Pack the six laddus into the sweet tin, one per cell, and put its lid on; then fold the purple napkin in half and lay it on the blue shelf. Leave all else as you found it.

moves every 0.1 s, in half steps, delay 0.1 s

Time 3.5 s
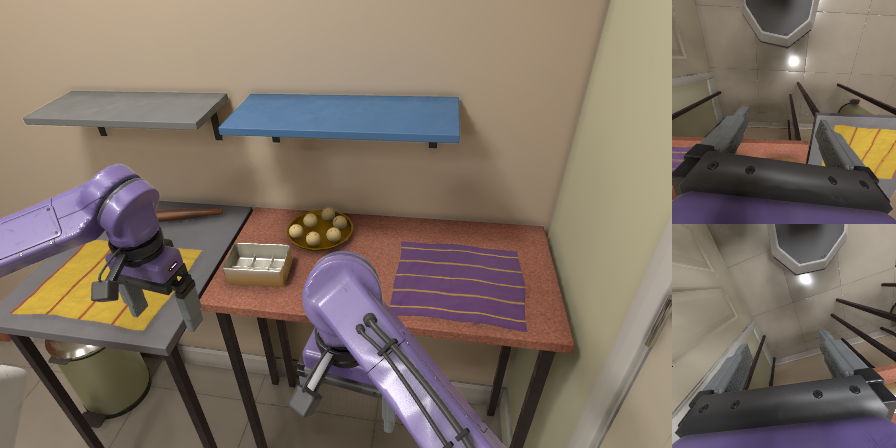C536 R496639337500600500406500534094e537616271 L425632375500600500406500534094e349601349

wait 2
R501500503500496500500
R503502508499490502500
R507504514499482502500e498498506
R510508517498476504500e498496506
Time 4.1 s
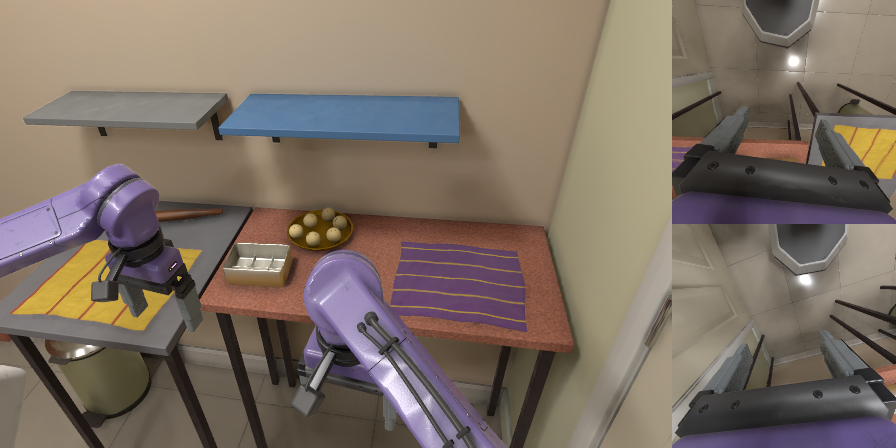C536 R496640338499600500405500530094e537616272 L425632375500600500406500534094e349601349

R514510523498468504500e495494507
R517512527498462506500e497498512
R521514533499454506500e496498514
R525516537499450506500e495498515
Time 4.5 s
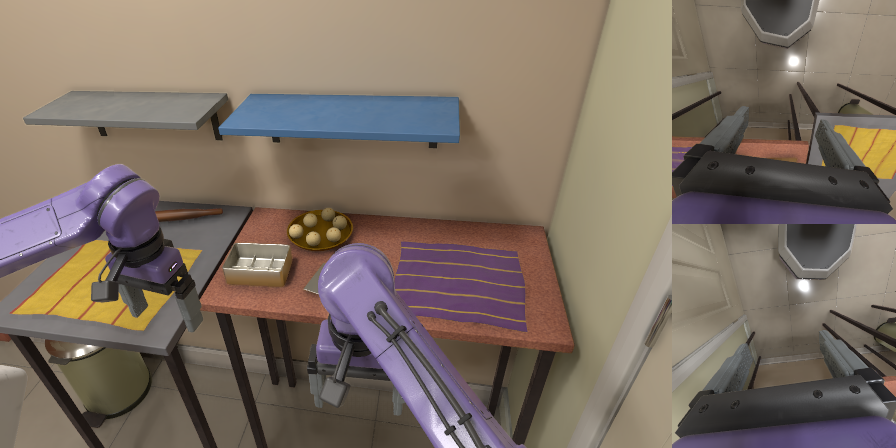C536 R499641342497600498401497510094e536615273 L425632375500600500406500534094e349601349

R530518541502444505500e495496515
R534520543502440505500e495496517
R537524545505438504500e495496517
R542526544505436504500e494498519
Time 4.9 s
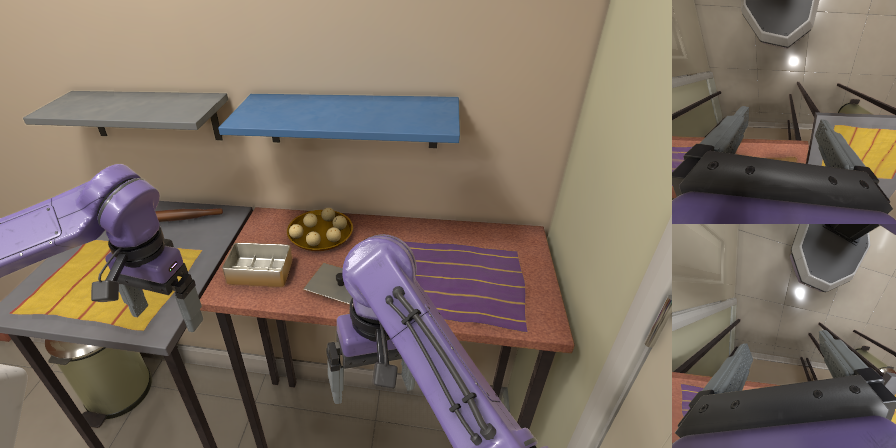C536 R504645350494600497404493475094e536615276 L425632375500600500406500534094e349601349

R546528544506434502500e494498519
R549528543506432502500e494498519
R552528542506432501500e494498519
R552528540507434499500e495498517
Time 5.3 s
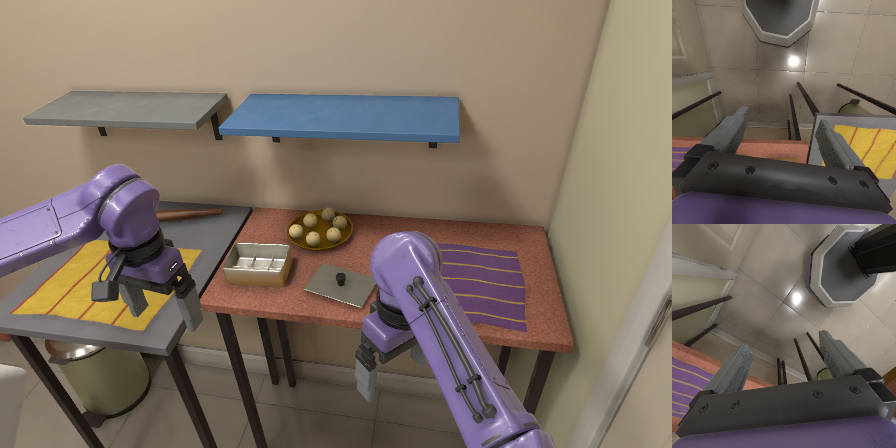C536 R511649357493600497419492442094e534614279 L425632375500600500406500534094e349601349

R554526536508436497500e495500517
R554526532506438496500e494500515
R552524527506442496500e494500513
R549522523504448495500e494500513
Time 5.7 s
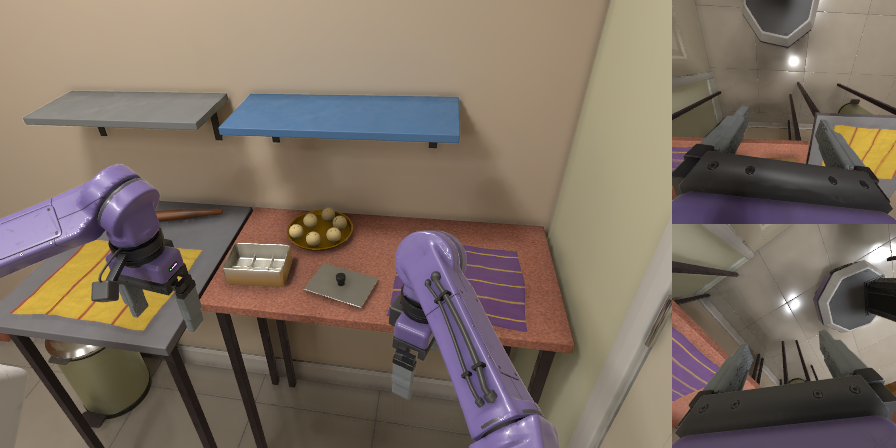C536 R522655365495600498453496412094e533614283 L425632375500600500406500534094e349601349

R545518522504454495500e497500512
R540514517502460494500e498500510
R533512514502466494500e497500507
R526510509502474494500e498500506
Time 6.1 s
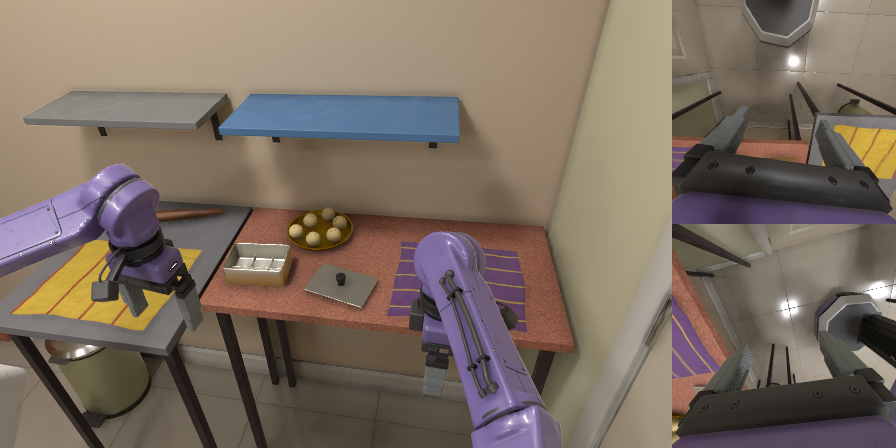C536 R530658368498600499479499402094e532614285 L425632375500600500406500534094e349601349

R519506506502482496500e497500503
R509502504501490498500e499498502
R504500502e500500500
Re501500498
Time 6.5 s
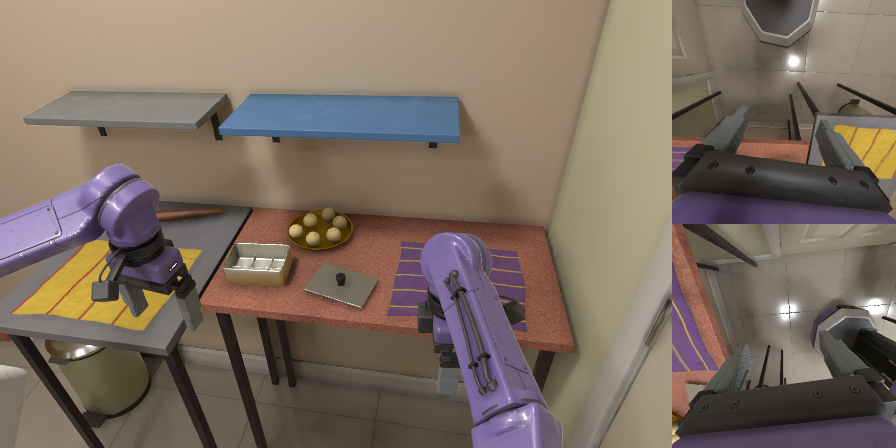C536 R534659370500600500490500400094e532614286 L425632375500600500406500534094e349601349

hold
hold
B501500500
B507500498
B518500496
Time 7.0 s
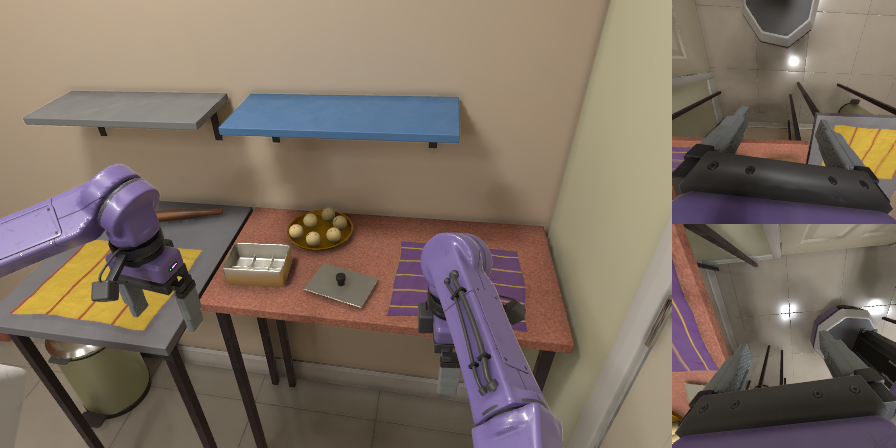C536 R534659370500600500490500400094e532614286 L425632375500600500406500534094e349601349

B530500493
B540500491
B549499488
B557499486
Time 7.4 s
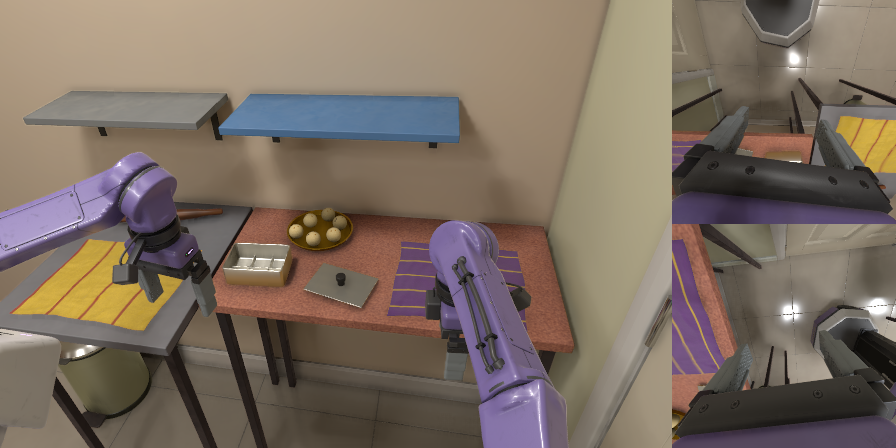C536 R539659378500600500489500401094e536614295 L430632385500600500406500535094e354601360

B564499486
B568499486
B570499484
B570499484
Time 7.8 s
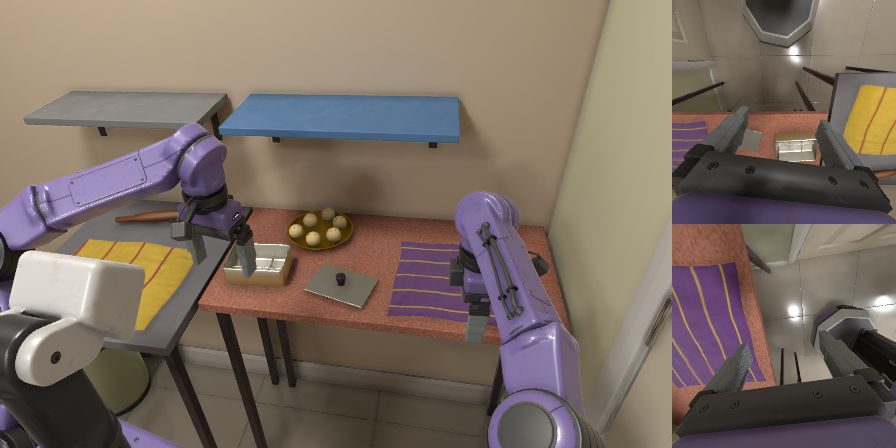C536 R552659396500600500484500401094e546614313 L444632408500600500408500539094e367601386

B569499485
B566499485
B560499487
B552499489
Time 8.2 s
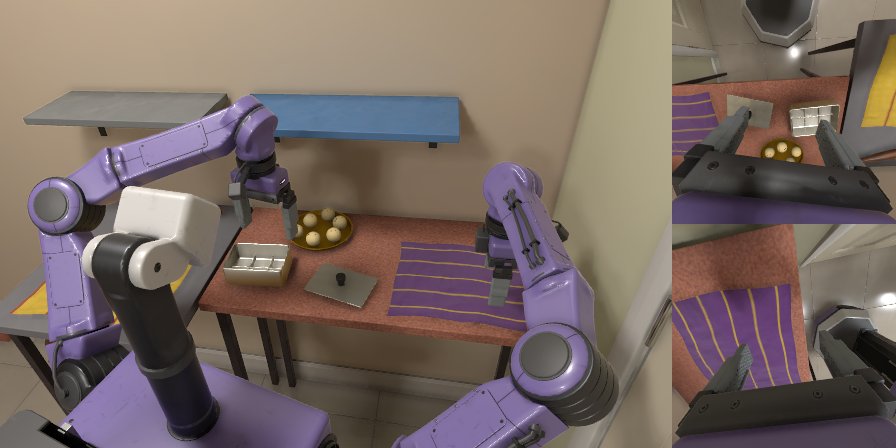C536 R568659416500600500480500402094e558614334 L461632433500600500410500543094e382601415

B543500491
B533500493
B522500495
B511500496
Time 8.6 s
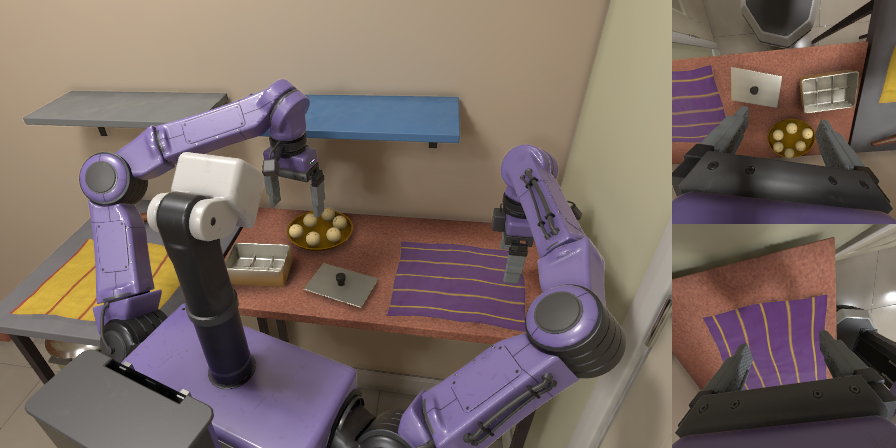C536 R579660430500600499477499403094e566614347 L472632449500600500411500545094e393601433

hold
hold
hold
hold
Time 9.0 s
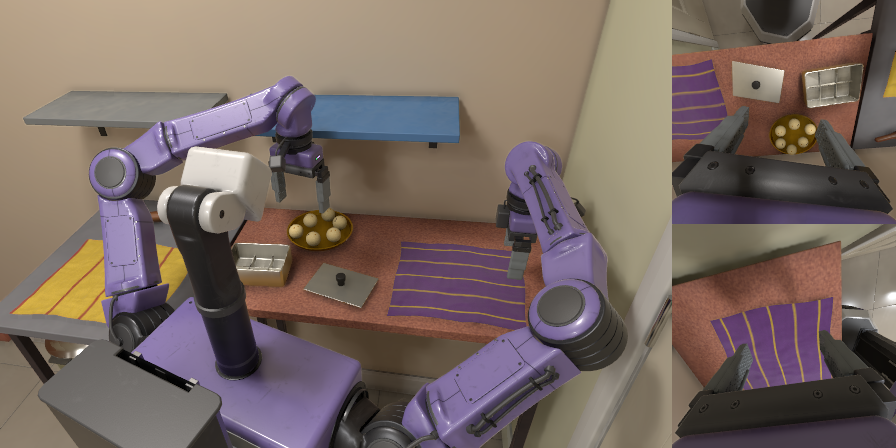C536 R580659431500600500477500403094e568614349 L473632451500600500411500546094e395601436

hold
hold
hold
L498512510510496498500
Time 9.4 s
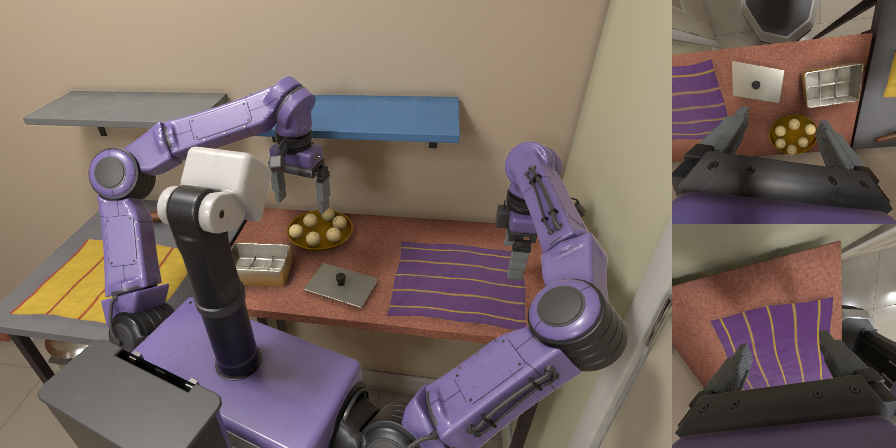C536 R580659431500600500477500403094e567614349 L474632451500600500411500546094e395601436

L499526522518490493500
L497538532528486490500
L496542535532484487500
L495542537533484488500
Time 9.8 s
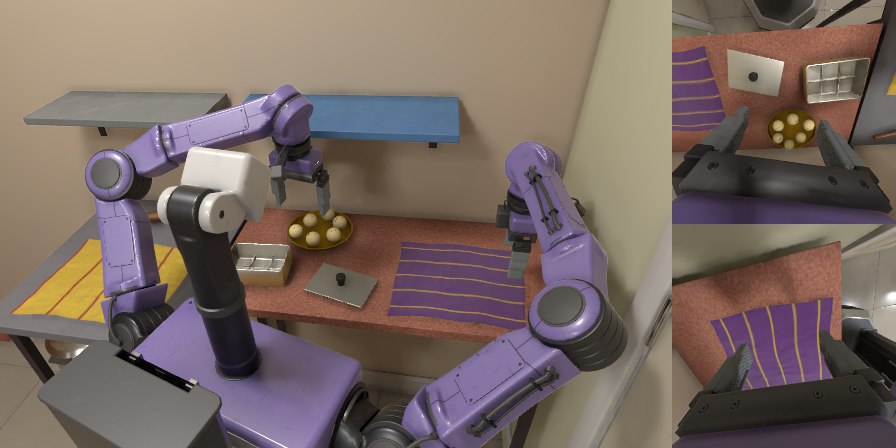C536 R580659431500600500477500403094e567614349 L473635454503599510409499542094e391602437

L497542538536484487500
L497542538536484487500
L496542535534484486500
L496540535533484488500
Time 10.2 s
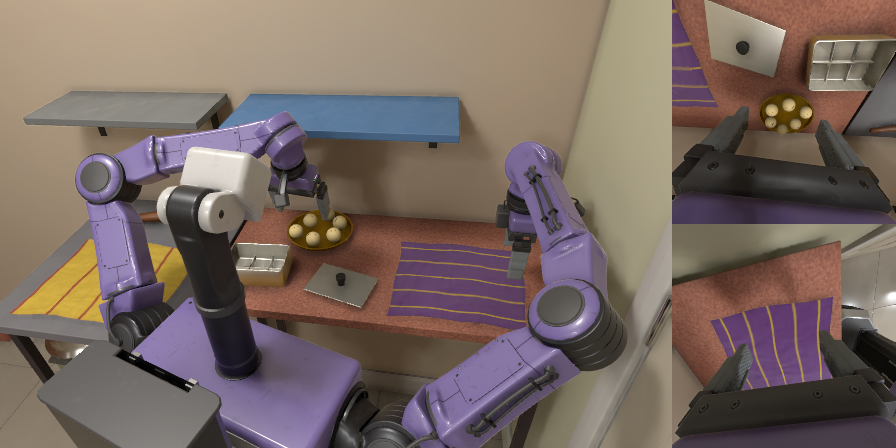C536 R580659431500600500477500403094e567614349 L473643461508594532405498532094e385605438

L496538533533484490500
L496532529526488491500
L498526521518492493500
L497520516511496496500
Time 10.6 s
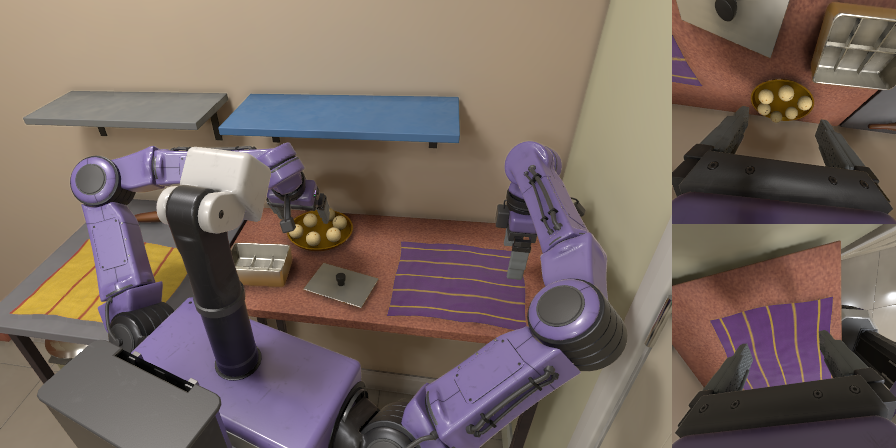C536 R580659431500600500477500403094e567614349 L472650467510586551402499522094e382606439

L496518514
L497512507
L498506504
hold
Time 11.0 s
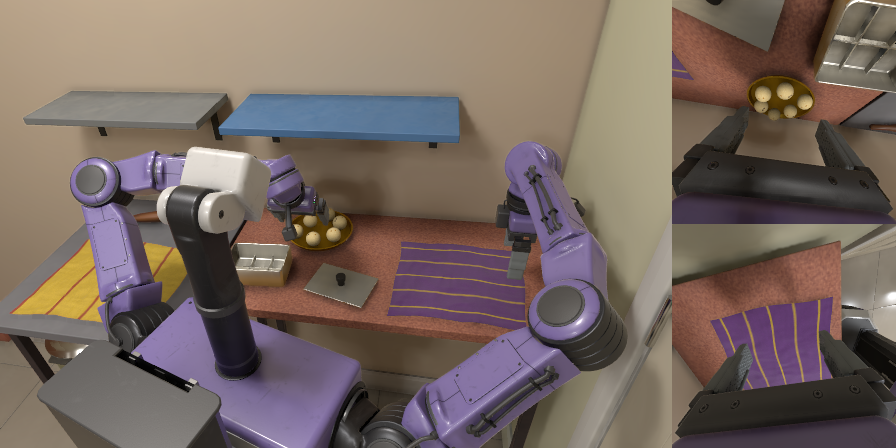C536 R580659431500600500477500403094e567614349 L471654470511583555402500520094e381607440

hold
hold
L502512510497508501460
L503524519493518501460
L504536530489530504461
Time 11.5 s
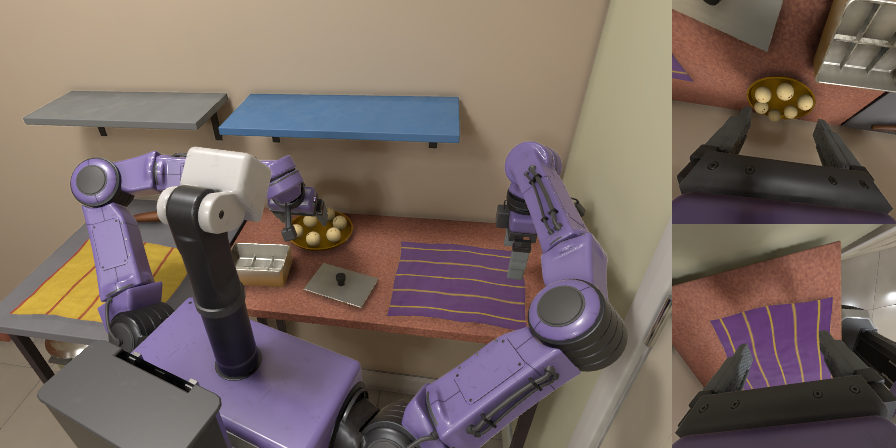C536 R580659431500600500477500403094e567614349 L472655471512584554403500522071e381608440

L505540535488534503500
L505540535487536505500
L504538532487534505500
L504534526489526504500
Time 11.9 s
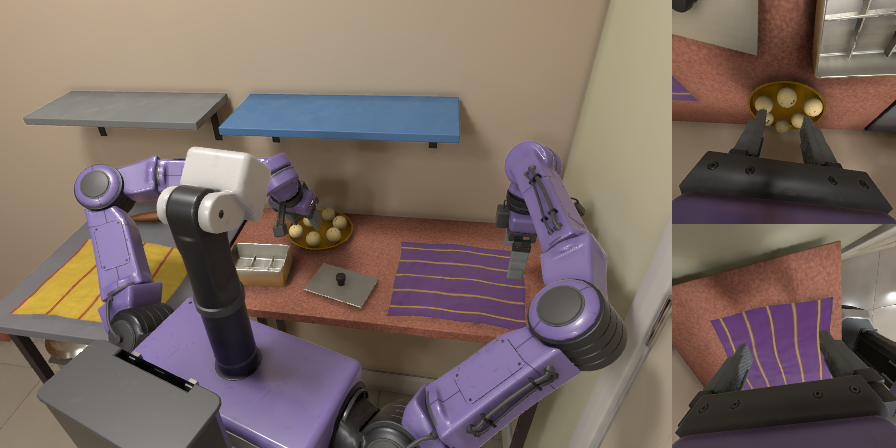C536 R580659431500600500477500403094e567614349 L473662477520588543409500542048e378614445

L503528519493518501500
L503524512
L502520505
L501514503
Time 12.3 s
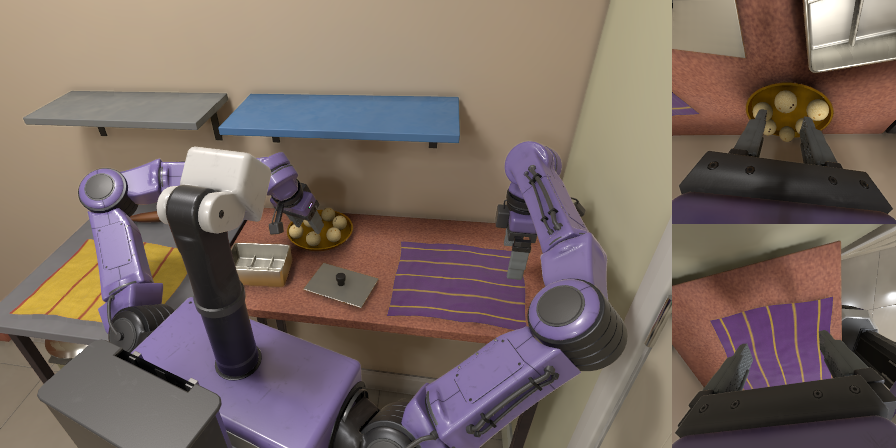C536 R580659431500600500477500403094e567614349 L473667480523590537415500552048e377618447

L500506500500500500500
hold
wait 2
L501516503
L503534508
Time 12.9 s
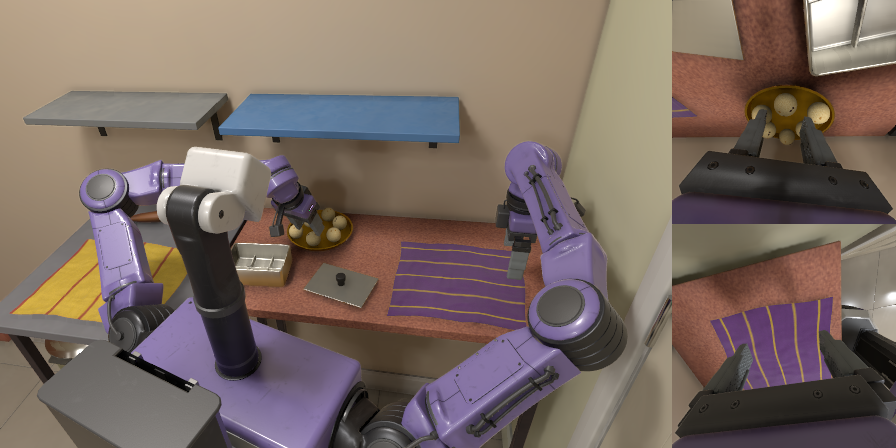C536 R580659431500600500477500403094e567614349 L473669480523590537415500552048e377619448

L503544508
L503542508
L504534506
L502530505
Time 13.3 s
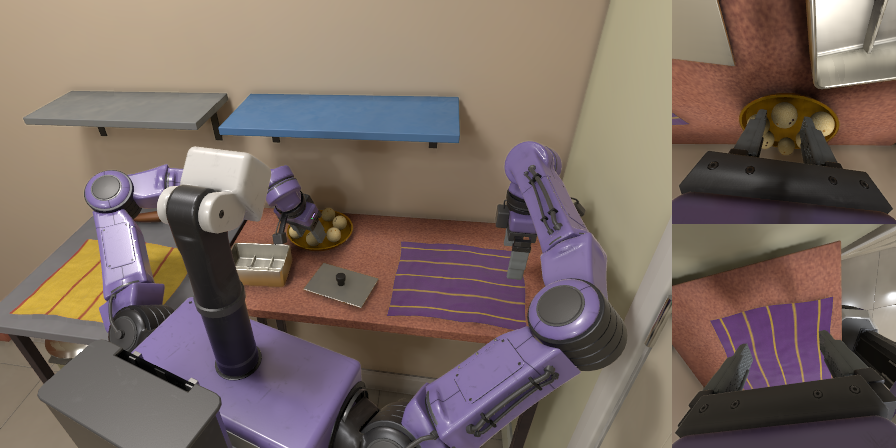C536 R580659431500600500477500403094e567614349 L474676482523590537415500552048e378621449

L501518503
hold
hold
L500500500500500500497
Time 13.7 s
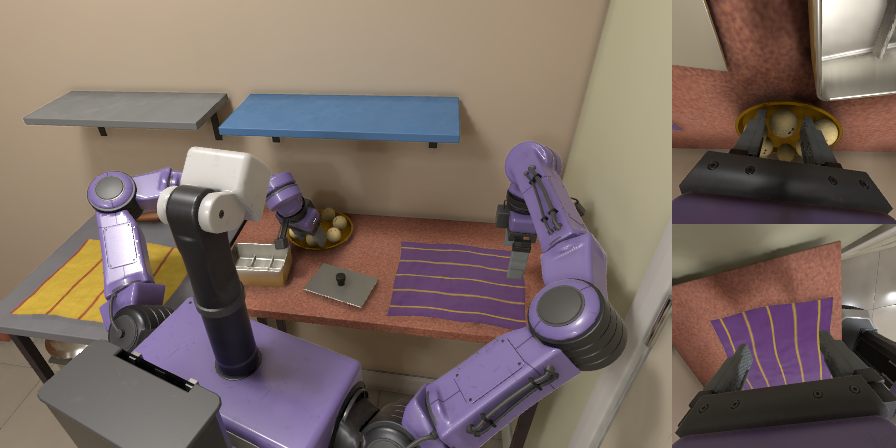C536 R580659431500600500477500403094e567614349 L474679482523590537415500552048e379622450

L500500500500500500496
L500500500500500500497
hold
L500500500500500500497
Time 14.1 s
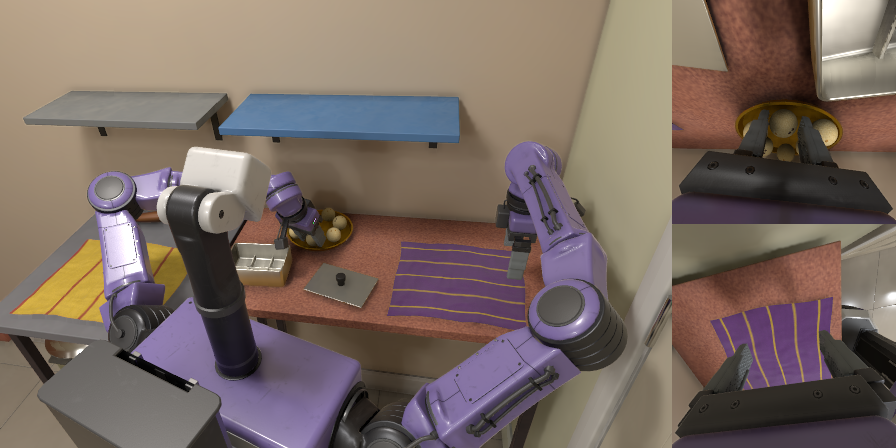C536 R580659431500600500477500403094e567614349 L474679482523590537415500552042e379622450

hold
L500500500500500500497
hold
hold
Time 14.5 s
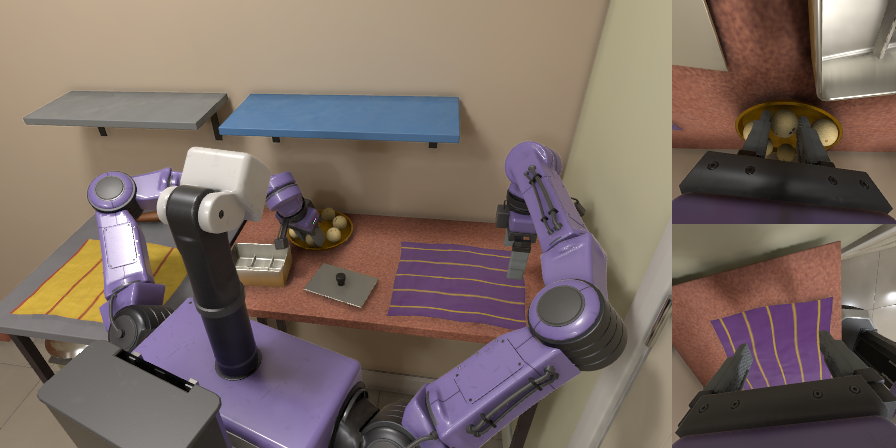C536 R580659431500600500477500403094e567614349 L474679482523590537415500552037e379622450

L500500500500500500497
hold
L500500500500500500496
L500500500500500500508
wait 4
L497482497
L493460491
L482436481497498501500
L465428470495496502500
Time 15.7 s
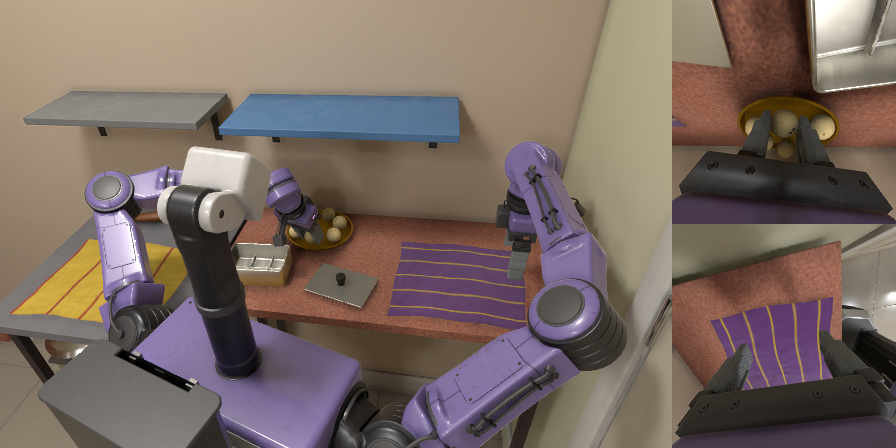C536 R580659431500600500477500403094e567614349 L474677482523590537415500552037e378621450

L433444454489490504500
L405466442484484506500
L390484433476478509500
L392490432471474511500
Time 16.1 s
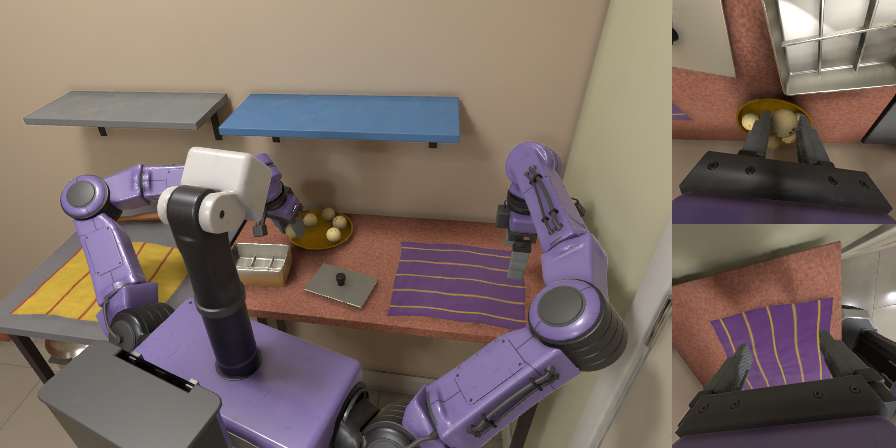C536 R580659431500600500477500403094e567614349 L461666473519593533411502546037e369620444

L402494434468472514500
L414496441468470514500e459526484
L422494444468470514500e466532492
L428496449468470513500e472532494
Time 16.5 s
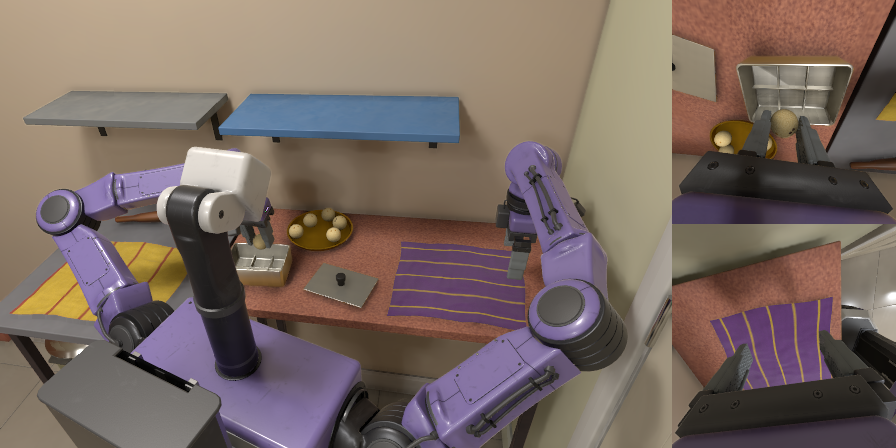C536 R580659431500600500477500403094e567614349 L445664463509598519405503532037e358624439

L440498457473476512500e477528497
L456504466479482508500e483526499
L474512480487488505500e490522502
L489518491e494518504
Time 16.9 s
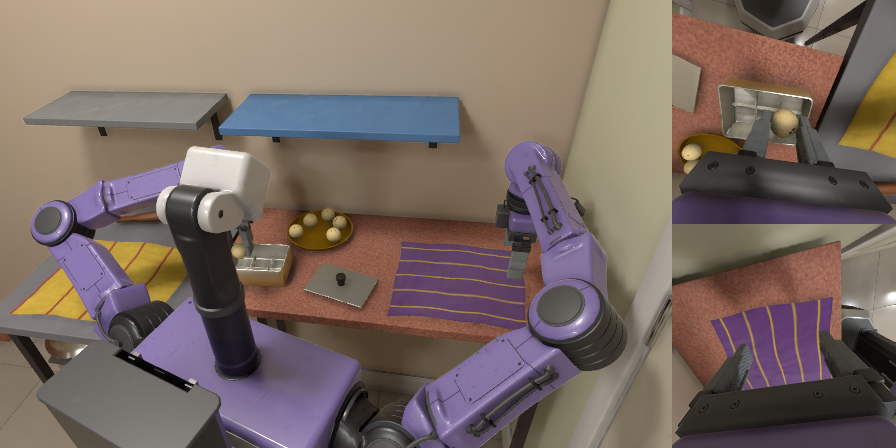C536 R580659431500600500477500403094e567614349 L434664454501600502401501516037e354630438

L496516498
L498508499499500502500
hold
hold
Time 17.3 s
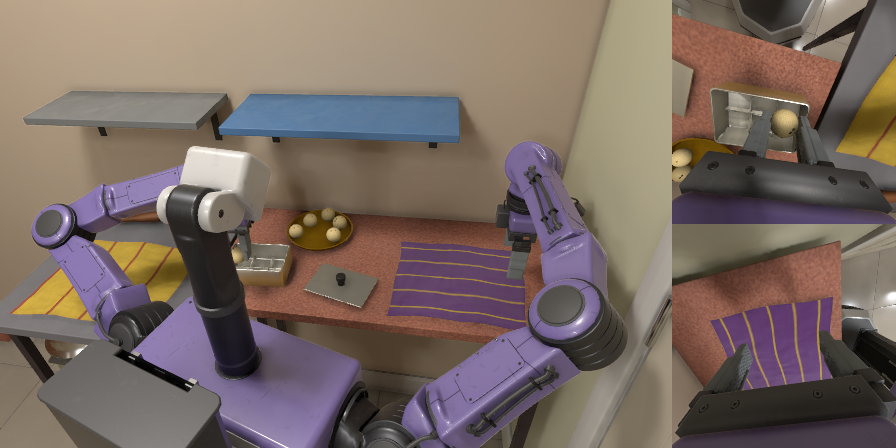C536 R580659431500600500477500403094e568614349 L433667453500600500401500514037e353632439

hold
L502512501
L503526499501500498500
L502536501
L500538500
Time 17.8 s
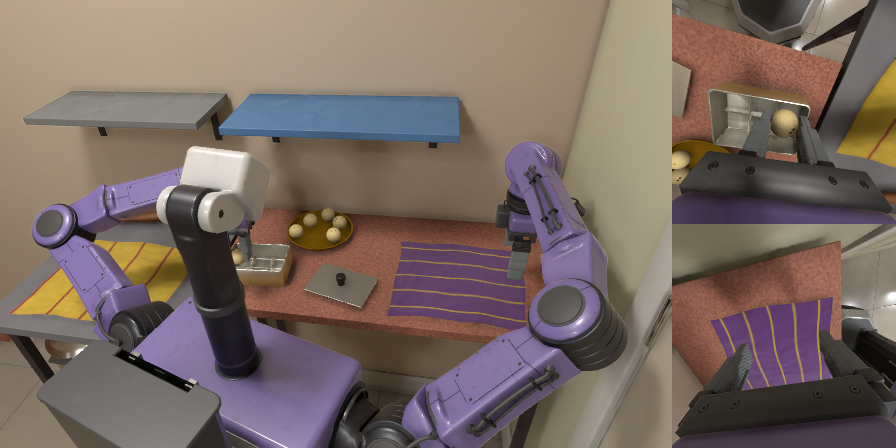C536 R580659431500600500477500403094e568614349 L433669453500600500401500514037e353633439

L497532501
L496526500
L496516498
hold
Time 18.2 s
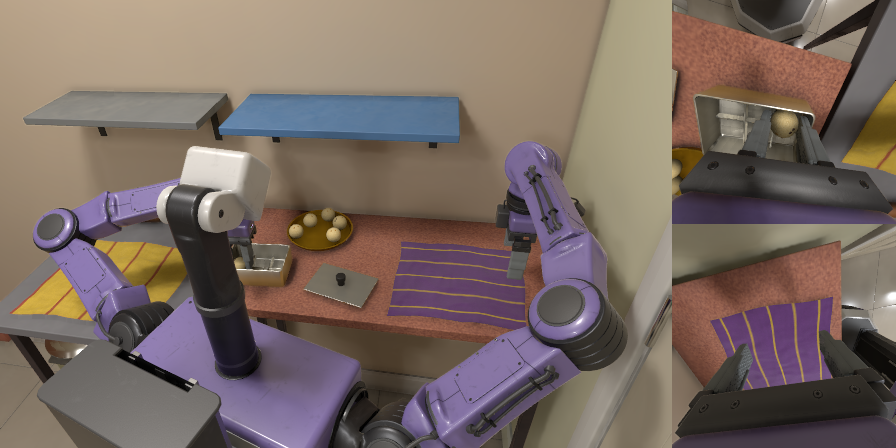C536 R580659431500600500477500403094e568614349 L433675454500600500401500514037e351636439

hold
L500500500500500500510
L500500500500500500504
hold
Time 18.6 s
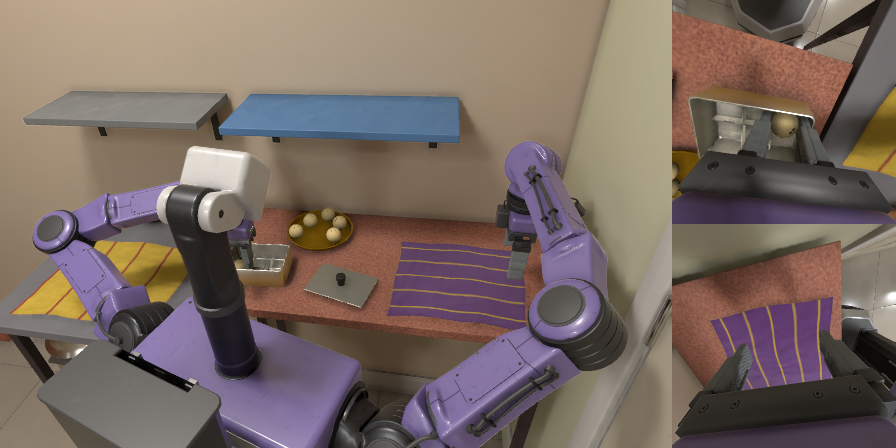C536 R580659431500600500477500403094e568614349 L432676453500600500401500514043e351636439

hold
hold
hold
L502480501
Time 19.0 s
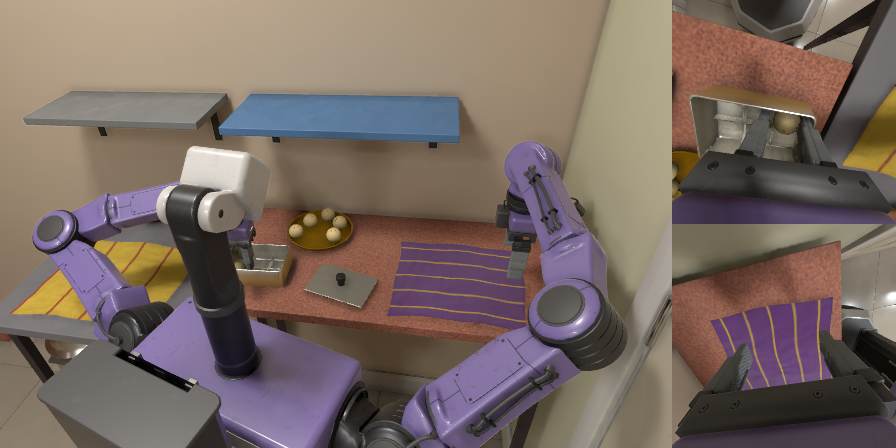C536 R580659431500600500477500403094e568614349 L432676453500600500401500514041e351636439

L506460502
L518444510505502498500
L529444523514502497500
L542464544526506496500
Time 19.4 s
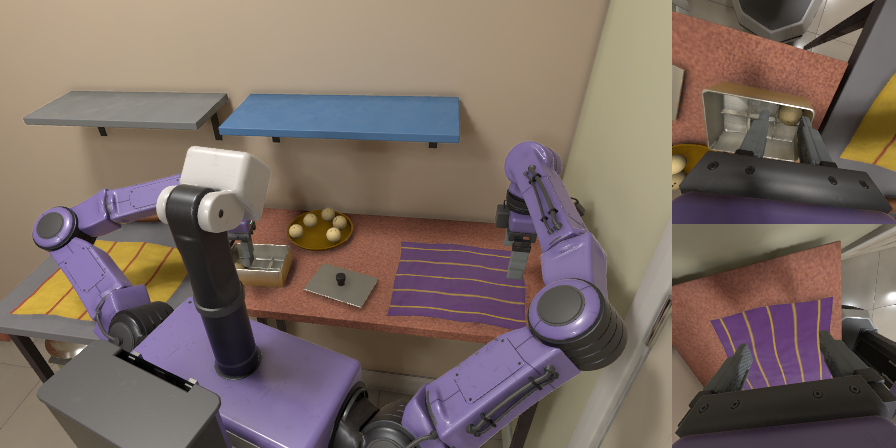C536 R580659431500600500477500403094e568614349 L433670454501600501401500514041e352633439

L552490562535508494508
L560510574541510491500
L565514581542512490500
L571510592541512491500
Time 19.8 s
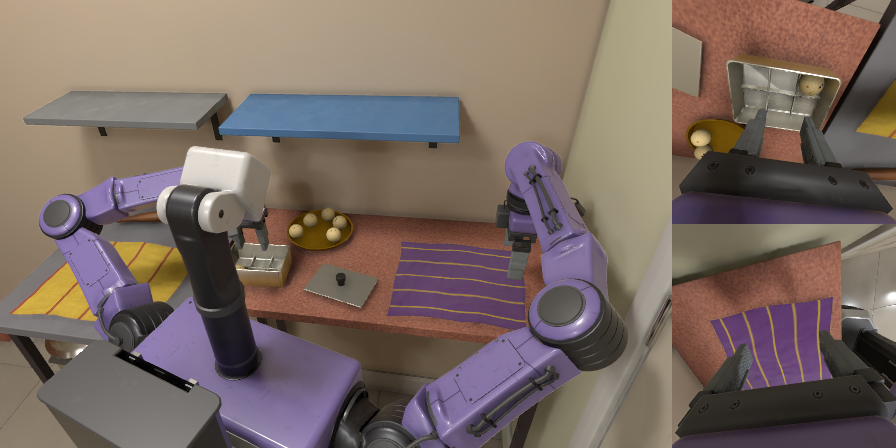C536 R580659431500600500477500403094e568614349 L442666464504598520402500518049e358627441

L580504602539510491500
L585500606532508492500
L585496606525506493500
L577492599517504496500
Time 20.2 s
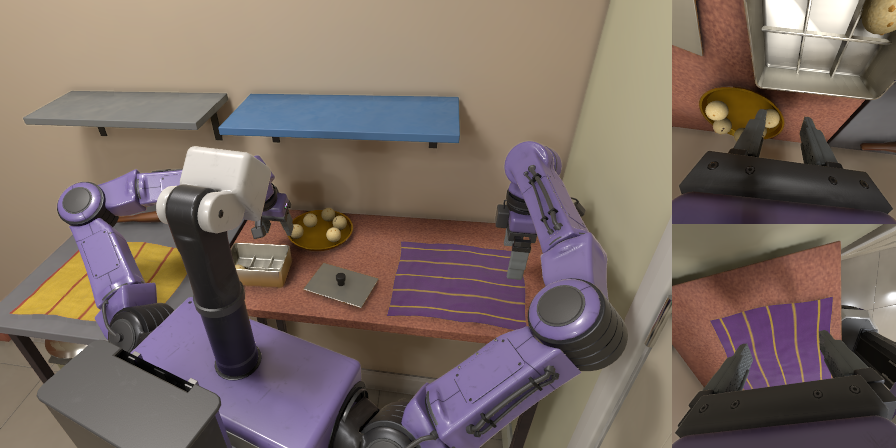C536 R580659431500600500477500403094e568614349 L454668479510591539403500524049e367624446

L566492585512502497500
L549494563508502497500e550502521
L532502542
L517510527
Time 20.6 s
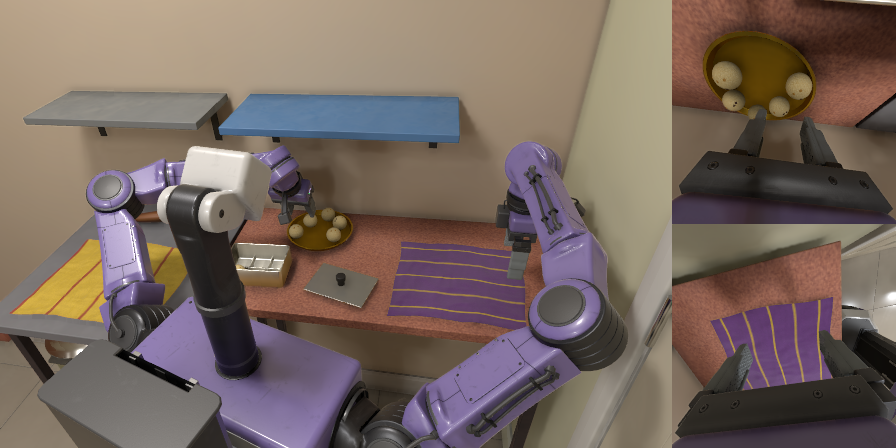C536 R580659431500600500477500403094e568614349 L468666497513587548404499526049e380621450

L509516515503500499500
L503514508
hold
hold
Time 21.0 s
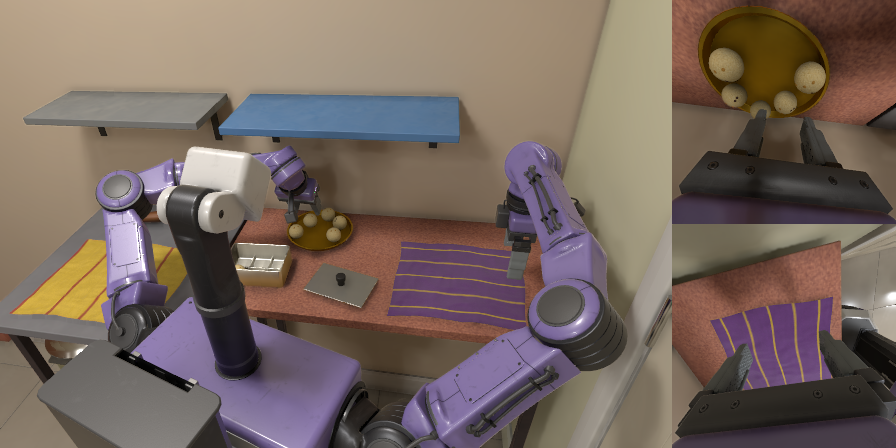C536 R580659431500600500477500403094e567614349 L471668501513586549404500527049e382623452

hold
hold
L501518503
L501534507
L500544509
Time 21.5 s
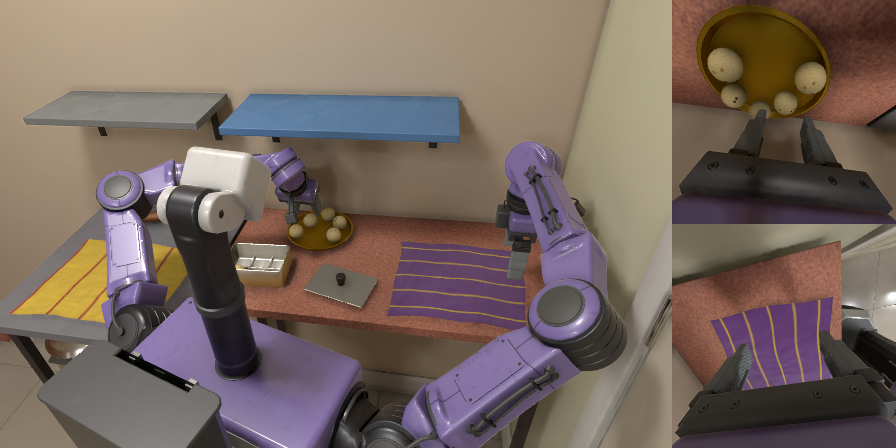C536 R580659431500600500477500403094e567614349 L471669501513586550404500527049e382623452

L500540509
L501534507
L502530505
L500518504
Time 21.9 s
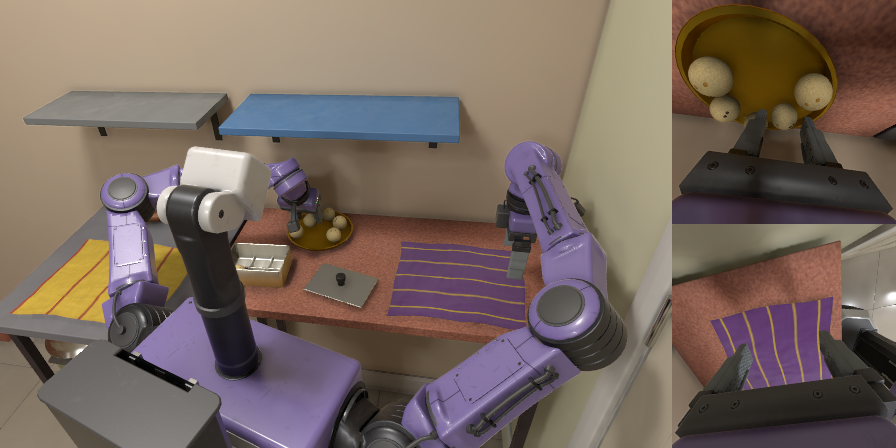C536 R580659431500600500477500403094e567614349 L471677502513586549404500527049e383625454

L499510502
L500502500
L501500498500502500497
L501500498500502500496
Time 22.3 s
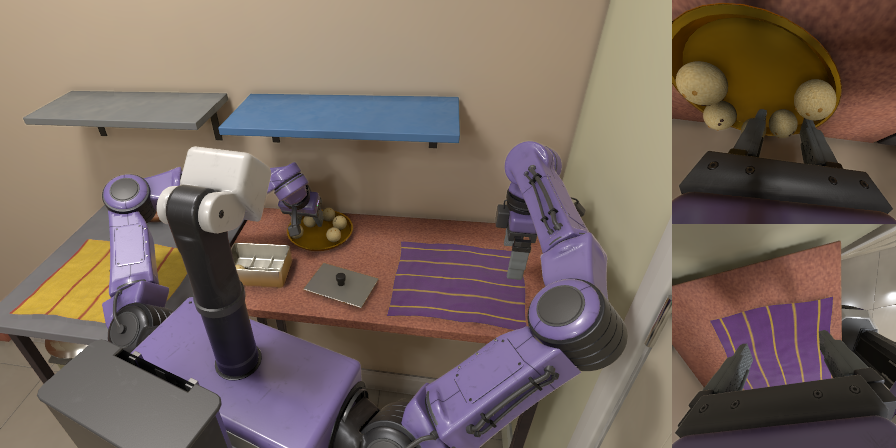C536 R580659431500600500477500403094e567614349 L471679503513586549404500527049e383626454

L500500500500500500497
hold
L500498500500500500497
hold
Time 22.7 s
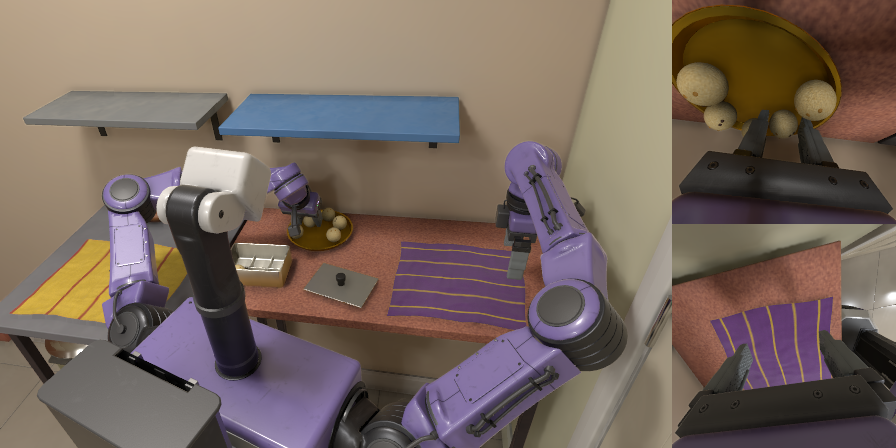C536 R580659431500600500477500403094e567614349 L471679503513586549404500527042e383626454

L500498500500500500497
L500500500
L500500500500500500497
hold
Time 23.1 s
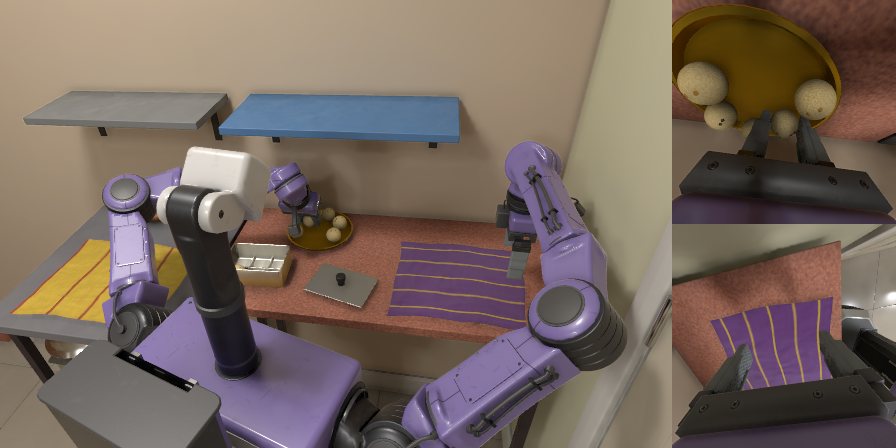C536 R580659431500600500477500403094e567614349 L471679503514586549404500527037e383626454

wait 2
L500482496
L496462489
L486440477
L470434463
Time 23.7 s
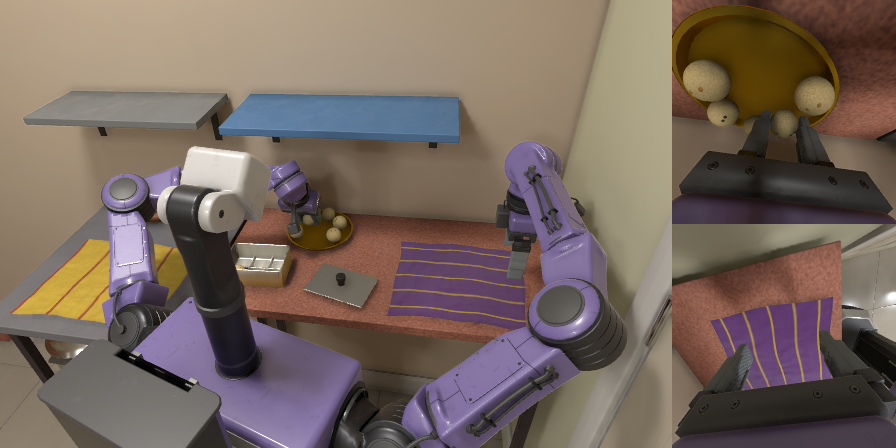C536 R580659431500600500477500403094e567614349 L471677502514586549404500527037e382625454

L444450443496498500500
L418474428493496501500
L404492415483494504500
L402496410473492506500
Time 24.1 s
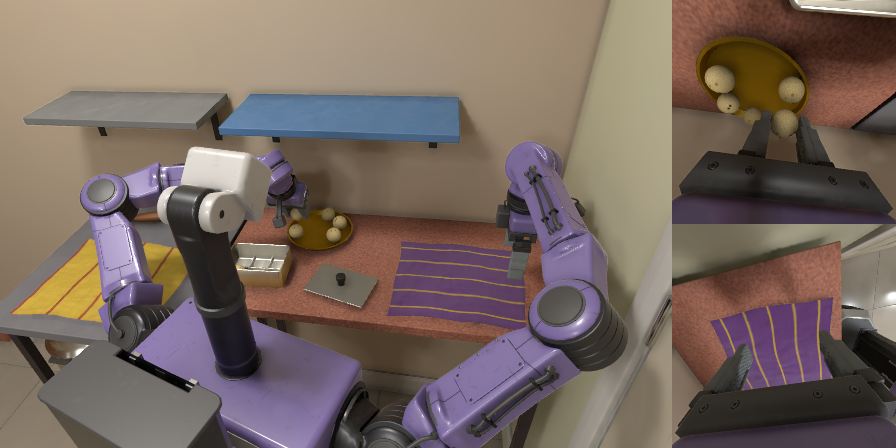C536 R580659431500600500477500403094e567614349 L462667493513587548404500526037e373623449

L410494411464488508500e438522471
L419490415458488510500
L428488421458488510500
L433488428459488509500
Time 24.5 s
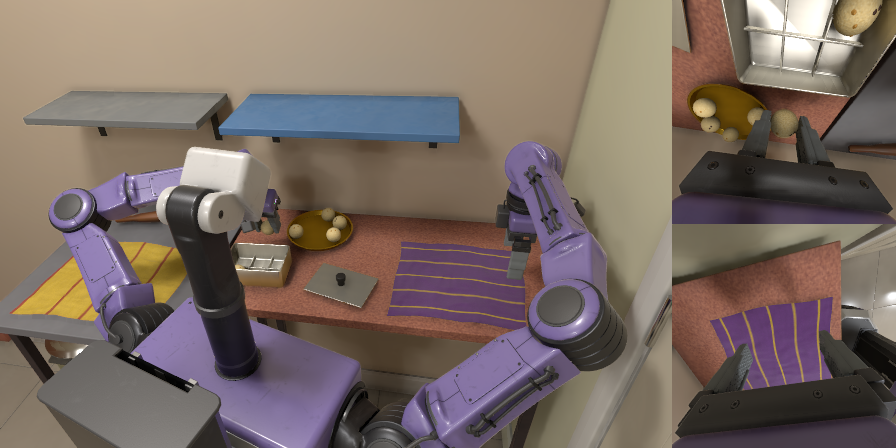C536 R580659431500600500477500403094e567614349 L446666477508594532402501521037e360627443

L447492442466490507500
L461498459475492507500
L477510477
L490518489492496503500
